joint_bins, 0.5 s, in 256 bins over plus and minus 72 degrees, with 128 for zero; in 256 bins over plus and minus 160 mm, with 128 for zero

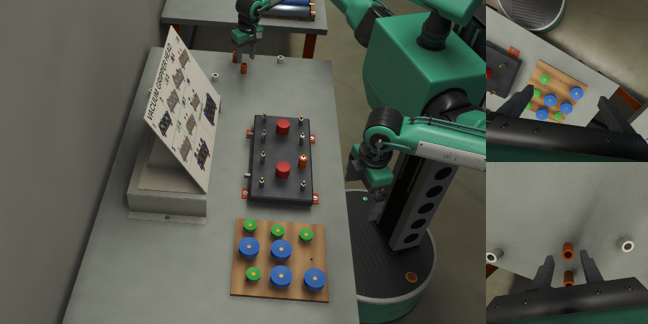R joints 112 88 -114 118 -90 88 -77, 434 -482 62, 0 0 -100, 96 29 0, 44. L joints -8 120 24 120 123 -87 37, 425 380 264, 0 0 -100, 0 100 0, 110. Torso joints 580. Base. Camera 945 1016 1151, -23 -65 -72, -96 28 5

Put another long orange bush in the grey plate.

126 128 127 126 126 125 126 103 128 128 128 128 128 128 128 255 128 128 128 128
